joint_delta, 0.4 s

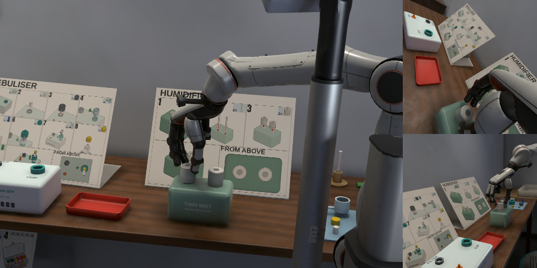R joints -48 -9 112 -29 51 12, 423 378 150, 0 -2 -100, 85 52 -1, 45, tips 21 33 176, 33 99 178, 9 100 178, -14 57 94, -30 55 84. Torso joints 281. Camera -992 379 688, 95 -2 -31, -1 -100 5

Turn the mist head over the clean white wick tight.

R580508494779480059499t500499500m500500500r500500500l501500499
